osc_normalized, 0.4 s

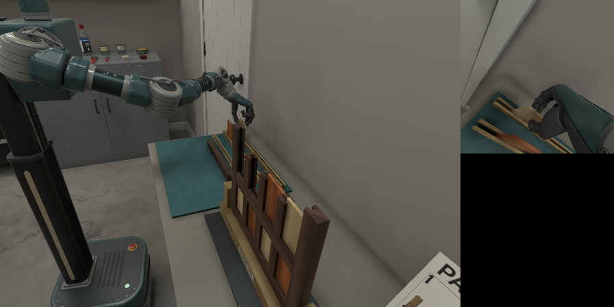R 688 105 92, 2 -17 -98, 99 14 0, 21, tips 15 29 125, 23 65 126, 6 65 126, -10 41 66, -21 40 59. Base. Camera 425 -944 571, 17 85 -51, 98 -19 1

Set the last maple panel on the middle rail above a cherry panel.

[0.003, 0.002, -0.002, 0.000, 0.000, 0.000, 0.80, 0.000, 0.041, 0.000, 0.000, -0.044, 0.000, 0.000, -0.038, 0.000, 0.000, 0.000, 0.000, 0.000, 0.000, 0.000, 0.000, 0.000, 0.000]
